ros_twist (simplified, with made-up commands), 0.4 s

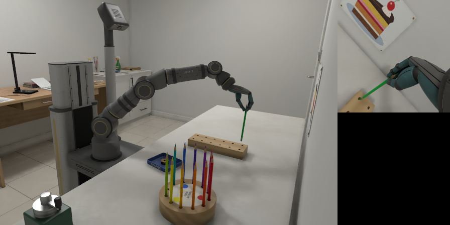R 622 292 988, 24 4 -97, 96 13 25, 1, tips 13 32 104, 20 46 105, 5 45 105. Base. Camera 891 -728 1252, -52 80 -28, 83 55 3

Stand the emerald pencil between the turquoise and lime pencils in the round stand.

twist: {linear: {x: -0.004, y: -0.012, z: 0.003}, angular: {x: 0.00, y: 0.01, z: 0.00}}
gripper: {position: 0.000}
thumb: {thumb_x: 0.000, thumb_y: 0.000, thumb_z: 0.000}
index: {index_x: 0.000, index_y: 0.000, index_z: 0.000}
middle: {middle_x: 0.000, middle_y: 0.000, middle_z: 0.000}
cmd_vel: {linear: {x: 0.000, y: 0.000}, angular: {z: 0.000}}
